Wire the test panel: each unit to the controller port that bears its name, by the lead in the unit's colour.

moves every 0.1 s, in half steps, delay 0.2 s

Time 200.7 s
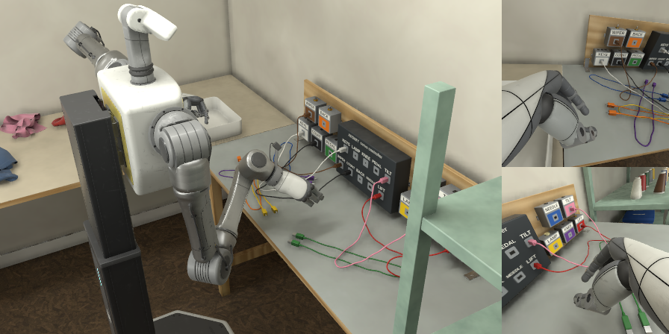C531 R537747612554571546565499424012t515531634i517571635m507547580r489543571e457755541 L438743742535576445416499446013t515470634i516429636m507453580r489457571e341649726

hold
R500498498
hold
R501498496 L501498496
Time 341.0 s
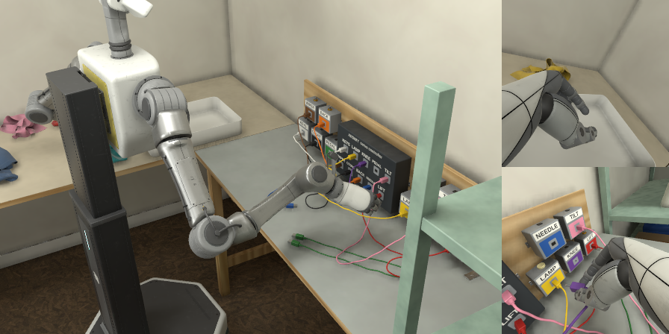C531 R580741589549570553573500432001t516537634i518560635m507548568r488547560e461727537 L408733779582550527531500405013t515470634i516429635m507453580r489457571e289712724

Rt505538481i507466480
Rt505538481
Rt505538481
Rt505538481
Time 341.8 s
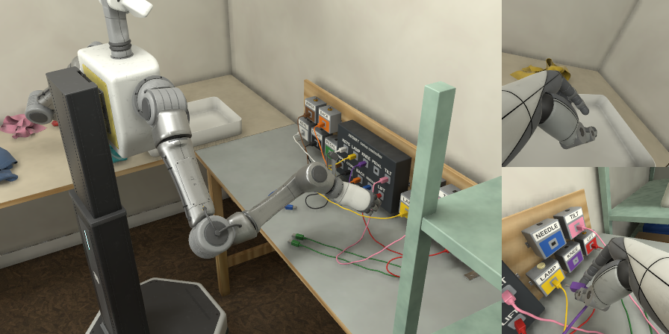C531 R580741589549570553573500432001t516537634i517560635m507548568r488547560e461727537 L408733779582550527531500405013t515470634i516429635m507453580r489457571e289712724

Rt506538481
Rt506538481
Rt506538481
Rt506538481
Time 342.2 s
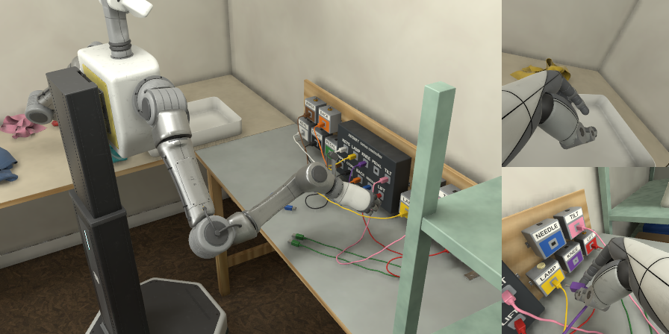C531 R580741589549570553573500432001t516537634i517560635m507548568r488547560e461727537 L408733779582550527531500405013t515470634i516429635m507453580r489457571e289712724

Rt506538481
Rt506538481
Rt506538481
Rt506538481
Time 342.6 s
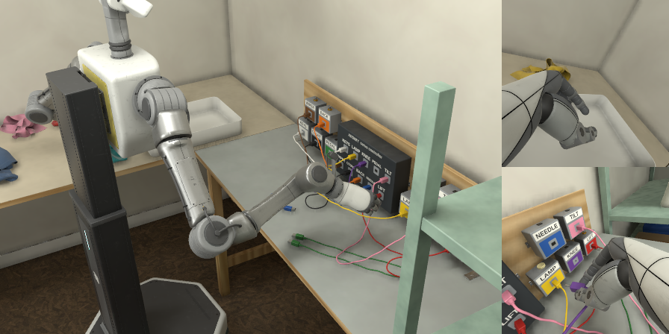C531 R580741589549570553573500432001t516537634i517560635m507548568r488547560e461727537 L408733779582550527531500405013t515470634i516429635m507453580r489457571e289712724

Rt506538481
Rt506538481
Rt506538481
Rt506538481
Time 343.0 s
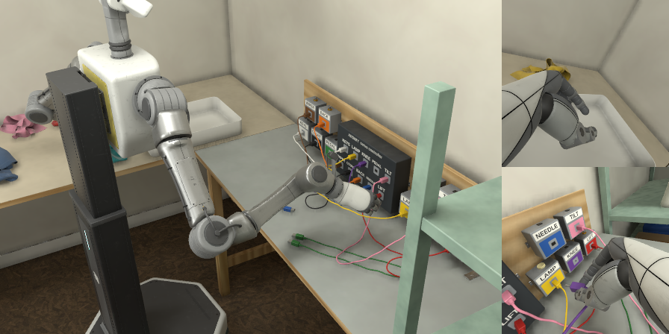C531 R580741589549570553573500432001t516537634i517560635m507548568r488547560e461727537 L408733779582550527531500405013t515470634i516429635m507453580r489457571e289712724

Rt506538481
Rt506538481
Rt506538481
Rt506538481
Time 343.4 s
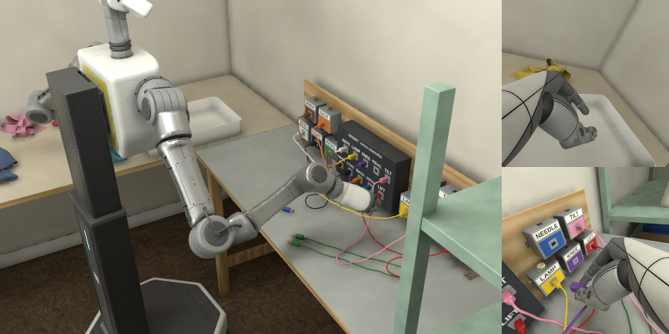C531 R580741589549570553573500432001t516537634i517560635m507548568r488547560e461727537 L408733779582550527531500405013t515470634i516429635m507453580r489457571e289712724

Rt506538481
Rt506538481
Rt506538481
Rt506538481
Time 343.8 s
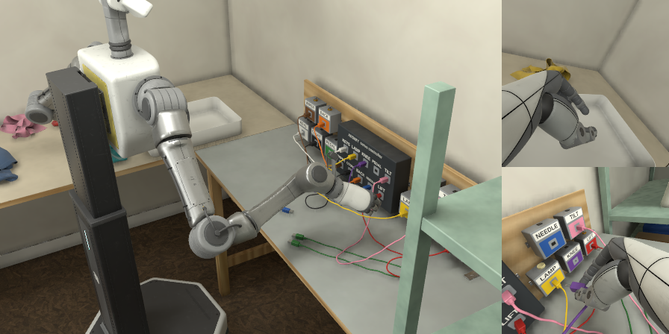C531 R580741589549570553573500432001t516537634i517560635m507548568r488547560e461727537 L408733779582550527531500405013t515470634i516429635m507453580r489457571e289712724

Rt506538481
Rt506538481
Rt506538481
Rt506539481
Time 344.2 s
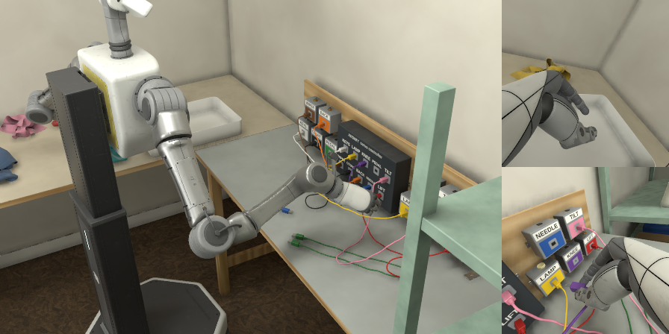C531 R580741589549570553573500432001t516537634i517560635m507548568r488547560e461727537 L408733779582550527531500405013t515470634i516429635m507453580r489457571e289712724

R505502493500500500500t506539481
R516506485500504500500t506539481
R523510480500508500500t506539480
R528512477502510500500t506539480
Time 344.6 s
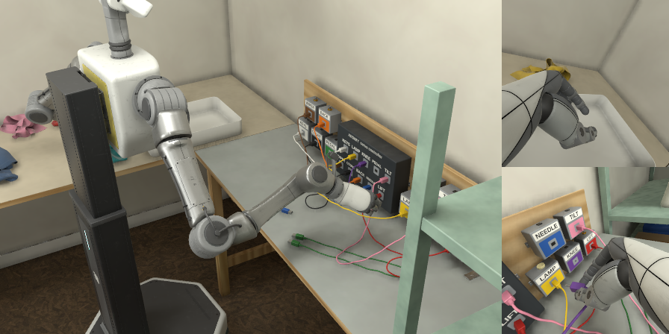C531 R581742588549570552573500431001t516537634i517560635m507548568r488547560e462727538 L408733779582550527531500405013t515470634i516429635m507453580r489457571e289712724

R532514476502512498500t506539480
R534516476500514498500t506539480
R532518476500516500500t506539480i507467481
R532518476500516500500t506539480e521510527
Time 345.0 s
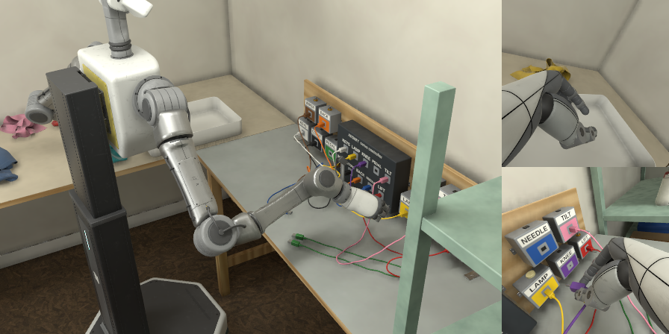C531 R588745584554569549567500426001t516537634i517560635m507548568r488547560e465730543 L408733779582550527531500405013t515470634i516429635m507453580r489457571e289712724

R533518478500518498500t506539480e521510529
R533518480500518498500t506539480
R533522482500518498500t506539480
R536522484500518498500t506539480
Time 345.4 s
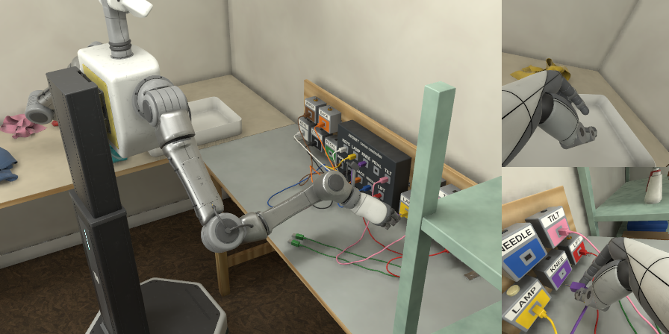C531 R595749579560569542557500418001t516537634i517560635m507548568r488547560e470732550 L408733779582550527531500405013t515470634i516429635m507453580r489457571e289712724

R535522490500516498500t506539480
R535524492500516498500t506539480
R533526494500514498500t506539480
R532524498500512498500t506539480
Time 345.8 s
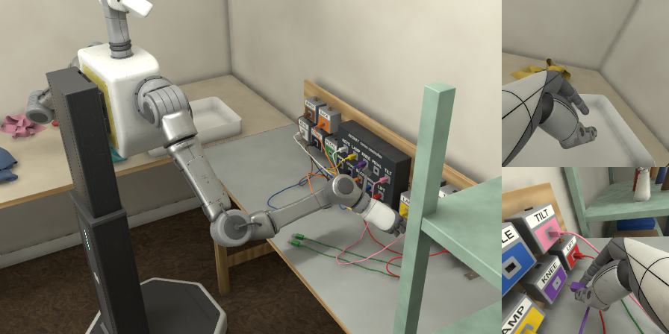C531 R603754576565568534546500411001t516537634i517560635m507548568r488547560e476735559 L408733779582550527531500405013t515470634i516429635m507453580r489457571e289712724

R527522501t505539481i508464480
R521518502500502500500t505539481
R511510502t505540480
Rt505540480
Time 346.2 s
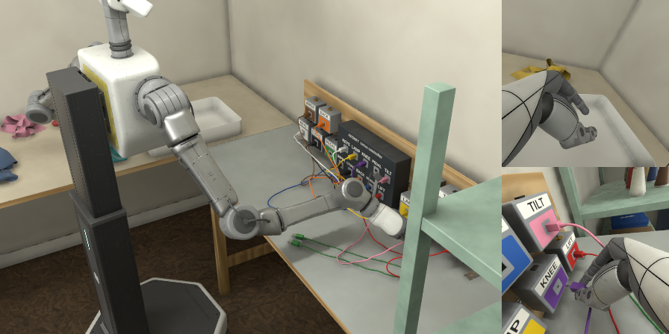C531 R610760576568567529540500408001t516537634i517560635m507548568r488547560e481735566 L408733779582550527531500405013t515470634i516429635m507453580r489457571e289712724

R500498498t505540480i508463479
Rt505540480
Rt505540480
Rt505540480
Rt505540480
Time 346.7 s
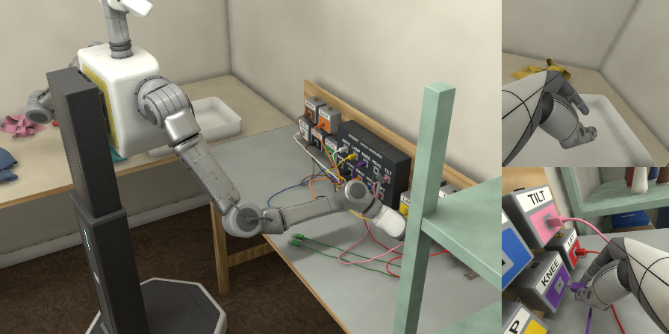C531 R611761577568568529540500408001t516537634i517561635m507548568r488547560e481735566 L408733779582550527531500405013t515470634i516429635m507453580r489457571e289712724

Rt505540480
Rt505540480
Rt505540480
Rt505540480
Rt505540480
R506498497502494500500t505540480
R513498496502486502500t505540480
R516496497503486504500t505540480e515480479
R510496500t505540480e512486488
R506496501t505540480
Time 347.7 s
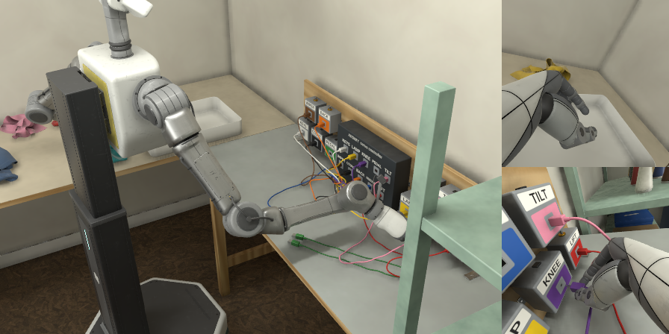C531 R613761577565568534545501411001t516537634i517561635m507548568r488547560e483733564 L408733779582550526531500405013t515470634i516429635m507453580r489457571e289712724

R504496501t505540480
Rt505540480
R504500499t505540480
R506502501t505540480
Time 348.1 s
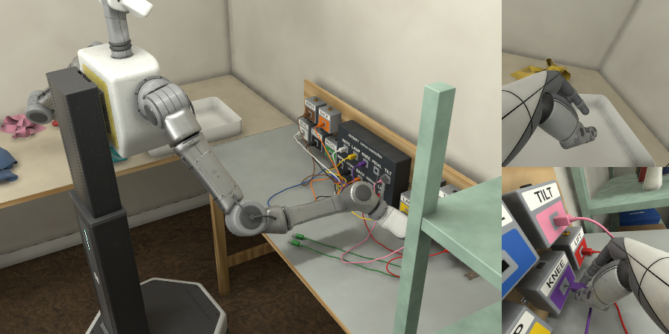C531 R614761577564568535546502411001t516537634i517560635m507548568r488547560e484732564 L407733779582550527531500405013t515470634i516429635m507453580r489457571e289712724

R509500505t505540480
R509498505t505540480
R509498505t505540480
Rt505540480
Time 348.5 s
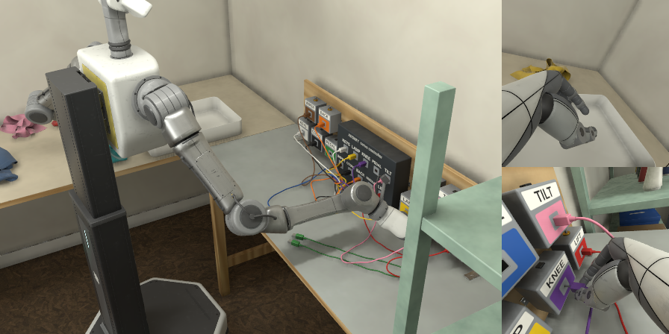C531 R615761577564568535546502411001t516537634i517560635m507548568r488547560e485732564 L407733779582550526531500405013t515470634i516429635m507453580r489457571e289712725

Rt505540480
Rt505540480
R500498502501500496500t505540480
R491498497505500493500t505540480
R491500497505500495500t505540480
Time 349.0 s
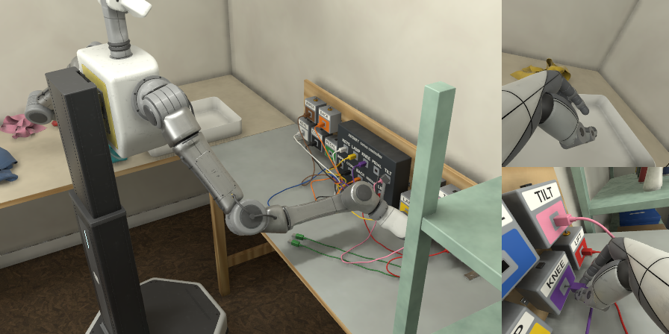C531 R615761577564568535546502411001t516537634i517560635m507548568r488547560e484732564 L407733779582550527531500405013t515470634i516429635m507453580r489457571e289712724

Rt505540480
R500494500t505540480
R504496501t505540480
R507496503t505540480
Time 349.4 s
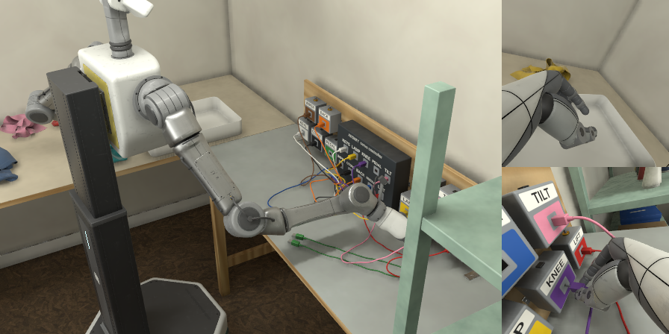C531 R614761577566566536546503411001t516537634i517561635m507548568r488547560e483733564 L408733779582550527531500405013t515470634i516429635m507453580r489457571e289712724

R509498505t505540480
R509498503t505540480
Rt505540480
Rt505540480
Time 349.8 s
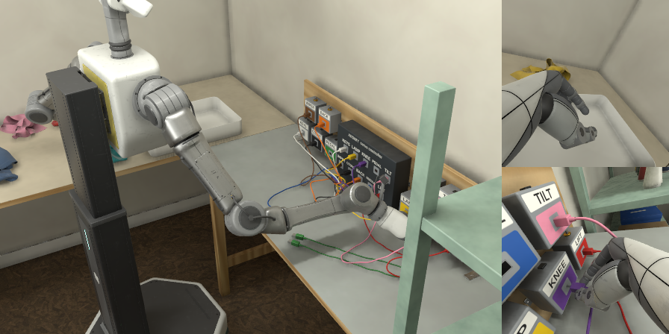C531 R615761578566566536546503411001t516537634i517560635m507548568r488547560e484733565 L408733779582550527531500405013t515470634i516429635m507453580r489457571e289712724

Rt505540480
R504498501t505541480
R507498505t505541479i508462478
R514500508t505541479
R512502508t505541479
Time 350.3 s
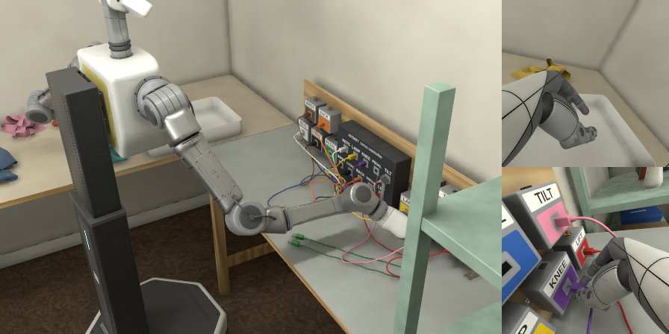C531 R615761578566566536546503411001t516537634i517560635m507548568r488547560e485733566 L407733779582550527531500405013t515470634i516429635m507453580r489457571e289712724

R512500508t505541479
R514502508t505541479
R515502505t505541479
R516500507t505541479
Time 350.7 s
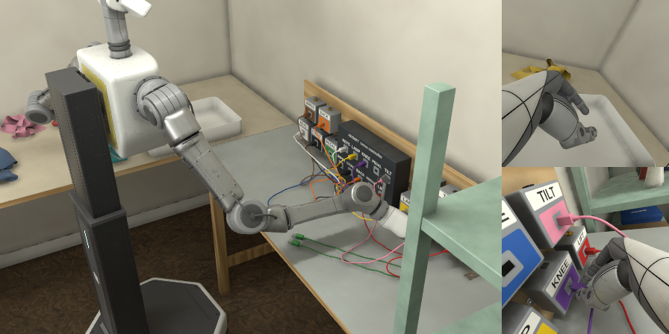C531 R616761578566566536546503411001t516537634i517560635m507548568r488547560e485732567 L407733779582550526531500405013t515470634i516429635m507453580r489457571e289712725

R518500511t505541479
R520502511t505541479
R516502509t505541480
R509502505t505541479
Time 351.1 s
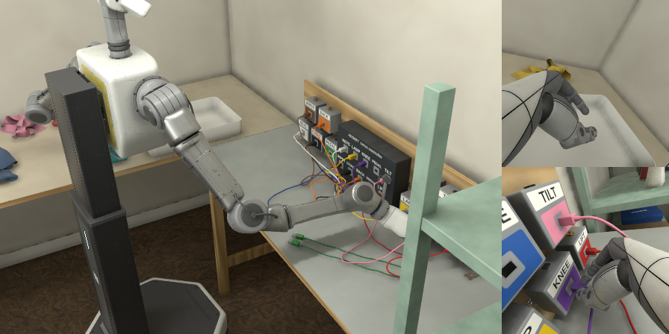C531 R618761579566566536546503411001t516537634i517560635m507548568r488547560e486732568 L407733779582550527531500405013t515470634i516429635m507453580r489457571e289712724

R500500500t505541479
R498500498t505541479
R498500498t505541480
Rt505541480
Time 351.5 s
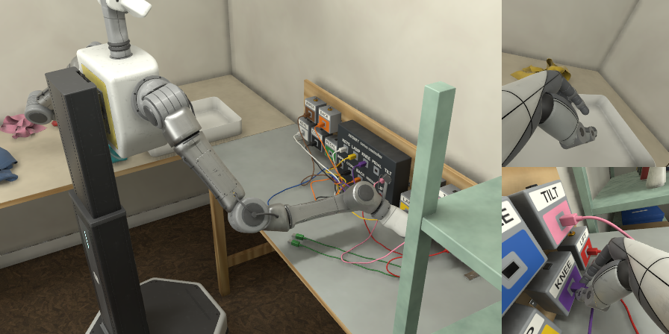C531 R617761579566566536546503411001t516537634i517561635m507548568r488547560e486732567 L407733779582550527531500405013t515470634i516429635m507453580r489457571e289712724

Rt505541480
Rt505537483i507465481
R500500500t502518494i503483493
Rt500500499i500501500
R502500500t500500499
R502500502t500500499i500501500
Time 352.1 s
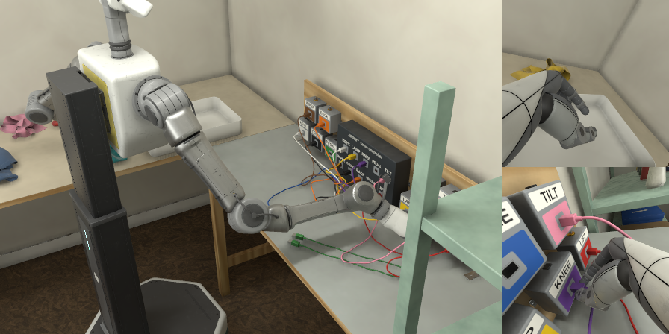C531 R617761579566565536546503411003t516536635i517561635m507548568r488547560e486732567 L408733779582550527531500405013t515470634i516429635m507453580r489457571e289712724

R500500500t500501500i500501500e501498496
R498498498t500499500i500502500e499498494
R484482493t499497500i499506500m500499502r500499502e491500483
R471462487t499495500i499508500m500500504r500498505e478500469
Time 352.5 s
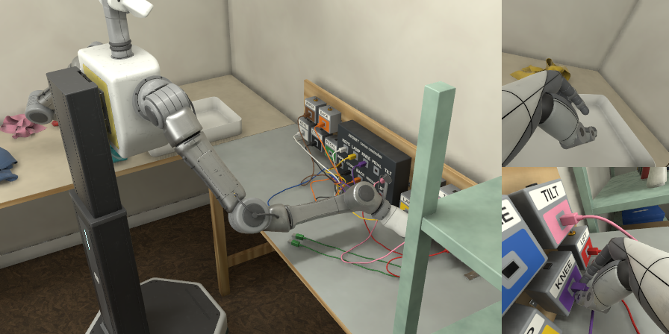C531 R618761579566565536546503411006t516534634i517563635m507548568r488547560e486732567 L408733779582550527531500405013t515470634i516429635m507453580r489457571e289712724

R456452481500492500500t499497500i499506500m500499505r500499506e466494443
R445452477500478500500t500499500m500497505r501499506
R442460480498468502500m499498505r501499505
R442464484498462502500m499499504r501498504
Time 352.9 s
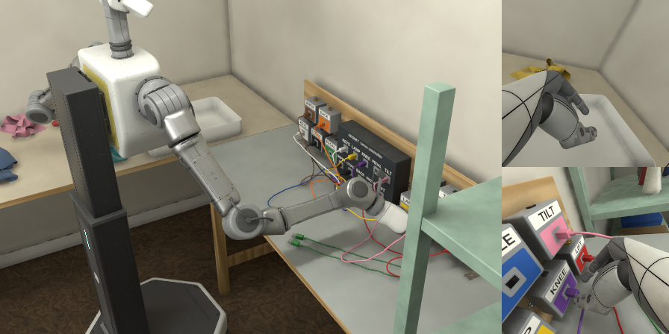C531 R609753575564566541552503414013t515530634i516570635m507547573r489545567e479731555 L408733779582550526531500405013t515470634i516429635m507453580r489457571e289712724

R445470489498460502500r500499503
R446472491498462500500m500500502e461436405
R446474493498462500500m500501502e466426411
R447476497498460502500e471420418
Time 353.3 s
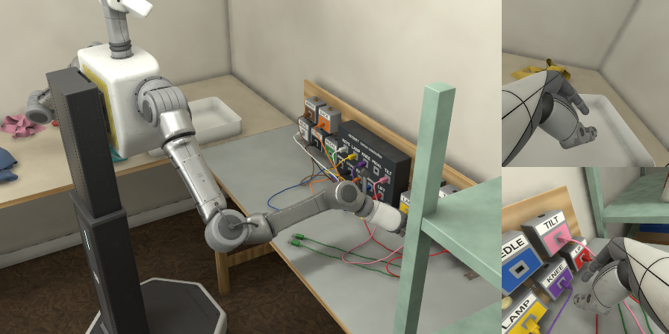C531 R597746573550567555573502431012t515530634i516571636m507545577r489543571e469721535 L408733779582550527531500405013t515470634i516429635m507453580r489457571e289712724

R447480499498460502500m500501502e477414425
R449482501498462500500e484406432
R450484503498462500500e491396439
R450484505498462502500m500501501e501386447
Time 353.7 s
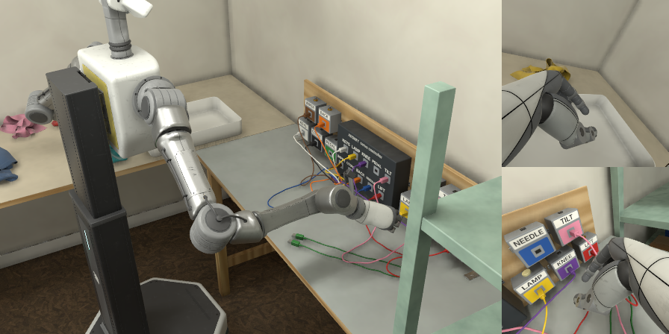C531 R586742574533569565589501454013t515530634i516571636m507546579r489543571e464704520 L408733779582550527531500405013t515470634i516429635m507453580r489457571e289712724

R450486507498462502500e511376457
R453488510498462500500e527362471
R455492512498460500500e545356488
R456496514496460501500e558352506 Le500500500
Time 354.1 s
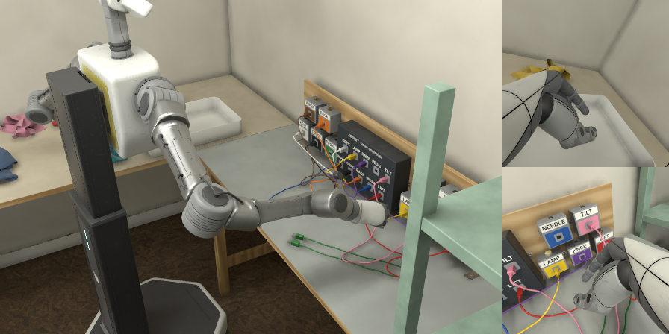C531 R575740575514570570598501480013t515530634i516571636m507547580r489543571e466679511 L408733779582550527531500405013t515470634i516429635m507453580r489457571e289712724

R456498516496462499500e570362526
R456500514498462500500e568382539
R457500512498464500500
R457502512498464498500
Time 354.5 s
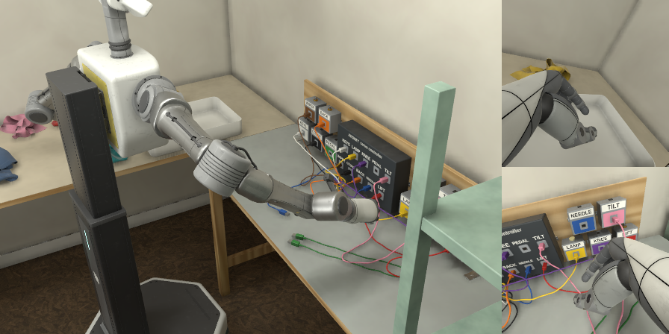C531 R565740579494572569600501508013t515530634i516571636m507547580r489543571e478653515 L408733779582550527531500405013t515470634i516429635m507453580r489457571e289711724

R458504516498462498500
R456510518498460500500
R459514519498460500500
R461518521498462498500
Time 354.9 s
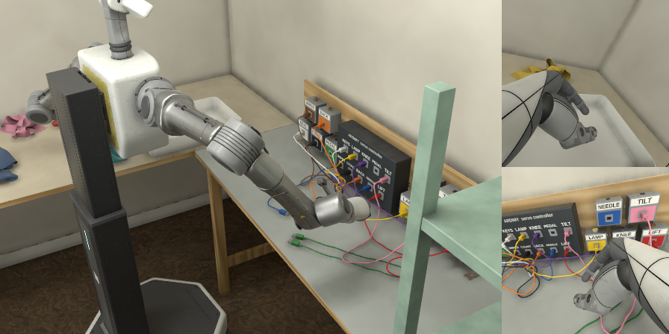C531 R555742582477573564594500534013t515530634i516571636m507547580r489543571e484649518 L408733779582550527531500405013t515470634i516429635m507453580r489457571e289712725

R461522521498462498500
R461526521498462498500
R465530520498462498500
R465536520498462498500
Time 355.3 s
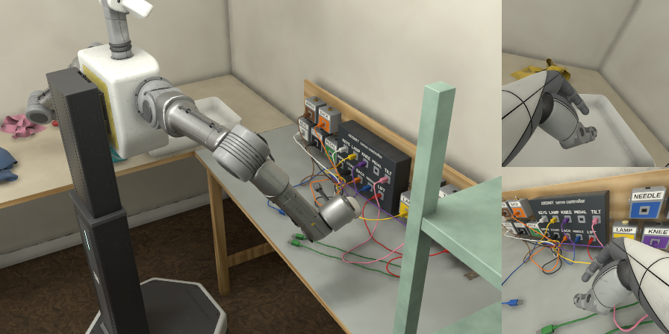C531 R547747586461575554581500558013t515530634i516571636m507547580r489543571e486655520 L408733779582550527531500405013t515470634i516429635m507453580r489457571e289712725

R469540520500462498500
R473542517500464498500
R478542514498470498500
R483538509498478498500
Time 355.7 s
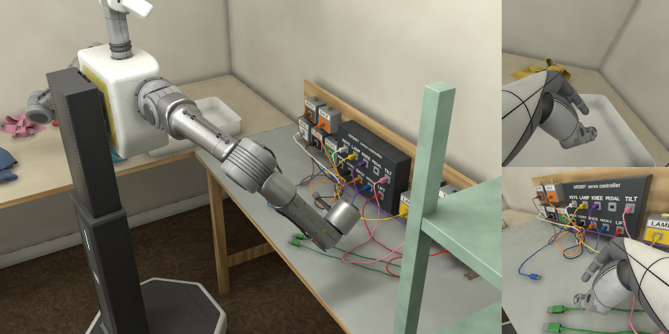C531 R540756589449576541562500578013t515530634i516571636m507547580r489543571e490666523 L408733779582550527531500405013t515470634i516429635m507453580r489457571e289712725

R491524506500488498500
hold
hold
hold
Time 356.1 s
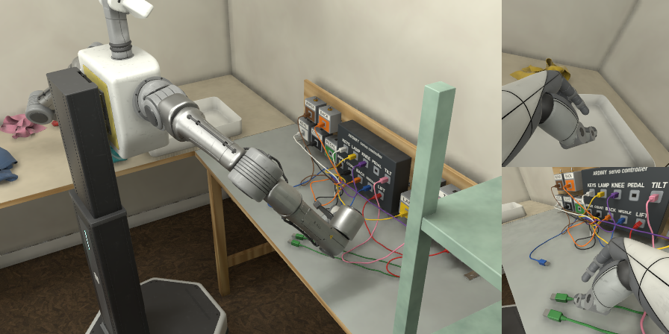C531 R538762590446577535554500584013t515530634i516571636m507547580r489543571e493672525 L408733779582550527531500405013t515470634i516429635m507453580r489457571e289712725

hold
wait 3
R483510509500498500500
R470522515500494500500
R463532519500492500500
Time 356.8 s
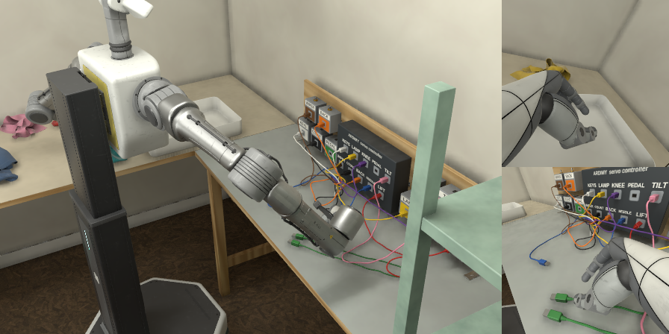C531 R537763591446577535553500585013t515530634i516571636m507547580r489543571e493672525 L408733779582550527531500405013t515470634i516429635m507453580r489457571e289712725

R465534518500490500500
R469534518500488500500
R478528514498488500500
R485522509498492500500
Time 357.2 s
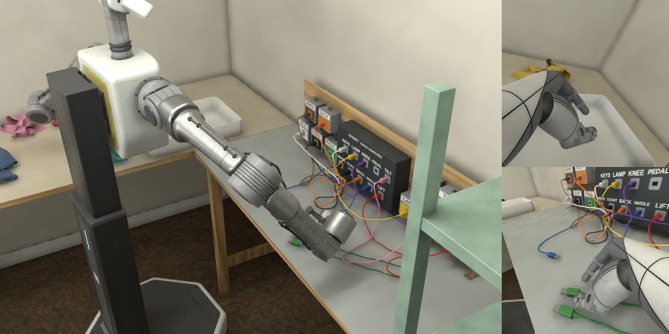C531 R530771595443576530547500588013t515530634i516571636m507547580r489543571e493677526 L408733779582550527531500405013t515470634i516429635m507453580r489457571e289712725

R491516506500494500500
hold
R496500501
hold
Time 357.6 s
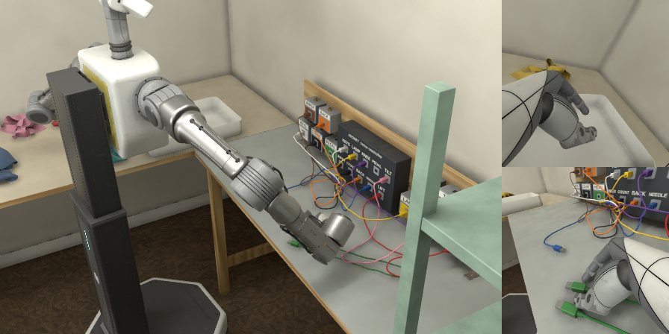C531 R528774596441576528543500590013t515530634i516571636m507547580r489543571e494681528 L408733779582550527531500405013t515470634i516429635m507453580r489457571e289712725

hold
hold
Rt500501500i500498500
Rt500504500i500495500
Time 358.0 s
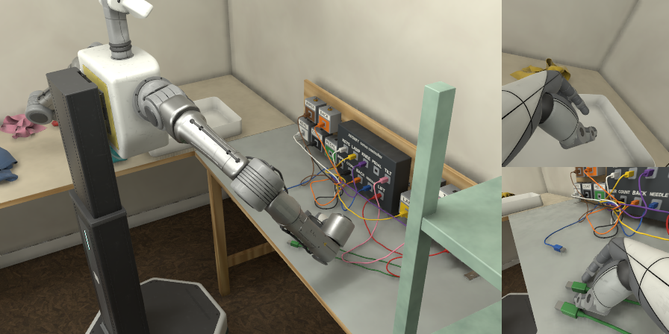C531 R528774596442576527543500590012t515531634i516571636m507547580r489543571e494680528 L408733779582550527531500405013t515470634i516429635m507453580r489457571e289712725

Rt501505500i501495500
Ri501494500
Rt501504500i501494500
Rt500504500i500494500
Rt500502499i500496499
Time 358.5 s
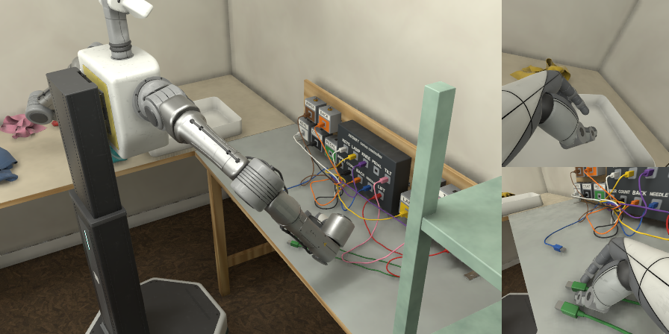C531 R528775596442576527543500590005t516535634i517565636m507547580r489543571e494680528 L408733779582550527531500405013t515470634i516429635m507453580r489457571e289712725

Rt502517494i503482493m500500498r500500498
Rt503531486i506470484m500500496r500500497
Rt504537482i507465480r500500497
Rt504537482m500500497r500500497
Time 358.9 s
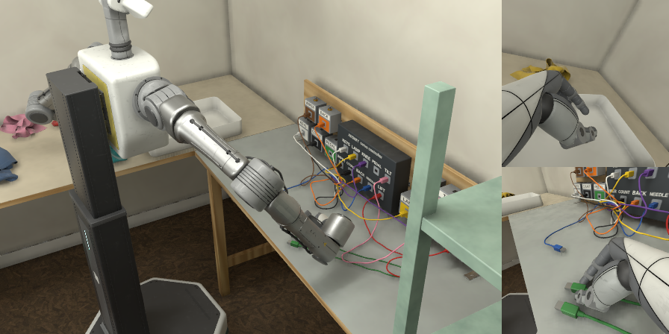C531 R528775596442576527543500590002t516537634i518561635m507547579r489544570e494680528 L408733779582550527531500405013t515470634i516429635m507453580r489457571e289712725

R506484499t504537482i507465480m500500497r500500497
R516466497500502500500t504536482m500500497r500500497
R524450498500510498500t504536482m500500497r500500497
R525444502500522498500t504536482m500500497r500501497
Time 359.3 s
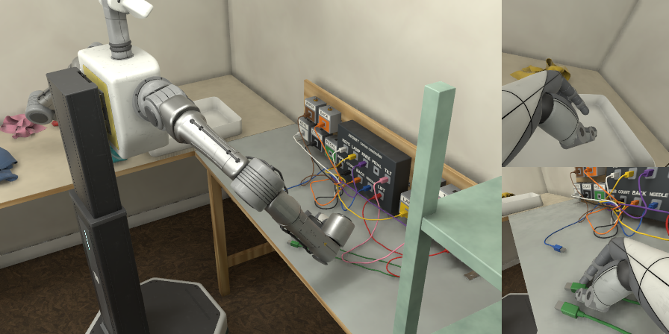C531 R529773595442576528543500590000t516538634i518561635m507547575r489544566e494678528 L408733779582550527531500405013t515470634i516429635m507453580r489457571e289712725

R522446508500532500500t504536482m500500497r500501497
R520452511500536500500t504536482m500500497
R519460513500538500500t504536482m500500497r500501498
R517464515500538500500t504536482m500501497
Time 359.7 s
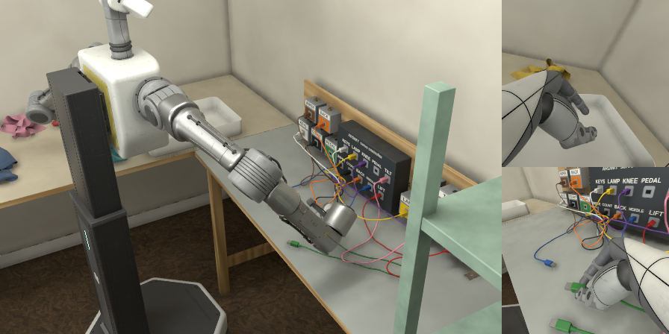C531 R534762597448577537558500581000t517538634i518561635m507548571r489545562e491668523 L408733779582550527531500405013t515470634i516429635m507453580r489457571e289712725

R515468518500538498500t504536482r500501499
R513470518500538498500t504536482r500501499
R513474518500538500500t504536482
R513476518500538500500t504536482
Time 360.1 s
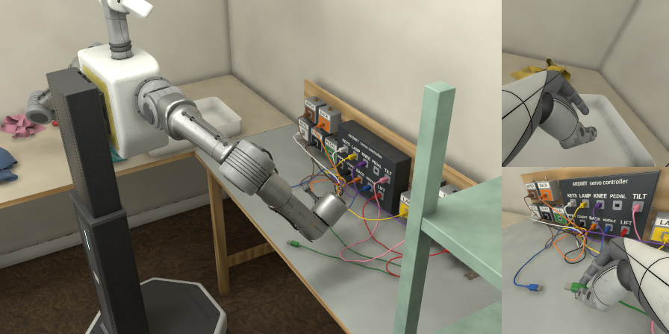C531 R539754601460577550578500562001t517538634i518561635m507549568r489546561e486662519 L408733779582550527531500405013t515470634i516429635m507453580r489457571e289712725

R514478520500536498500t504536482
R514480520500536498500t504536482
R513480518500538498500t504536482
R515480518500538498500t504536482
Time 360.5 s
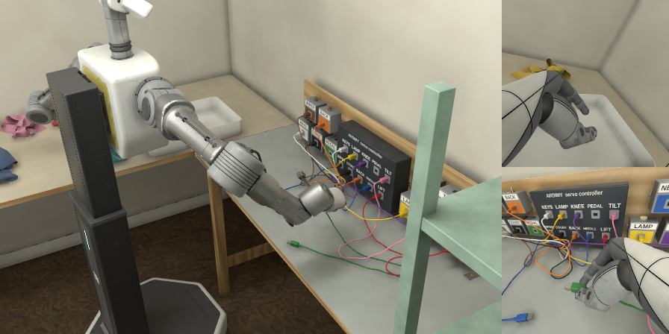C531 R543750605475577558592501539001t517538634i518561635m507549568r489546560e479665515 L408733779582550527531500405013t515470634i516429635m507453580r489457571e289712725

R516482520500538498500t504536482
R516484522500538498500t504536482
R516484520500538498500t504536482
R518484521500538498500t504536482
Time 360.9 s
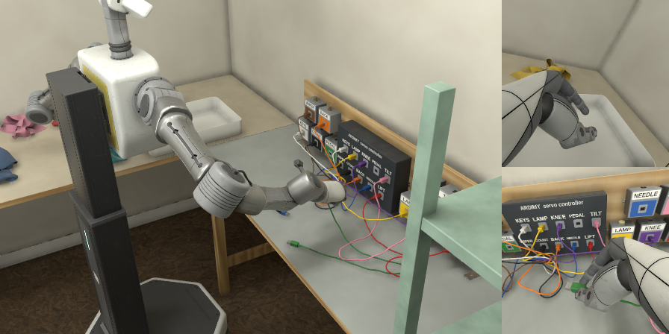C531 R548746609492578563599500512001t517538634i518561635m507549568r489546560e471679513 L408733779582550527531500405013t515470634i516429635m507453580r489457571e289712725

R518484521500538500500t504536482
R518486521500536500500t504536482
R520488523500536498500t504536482
R520488523500538498500t504536482
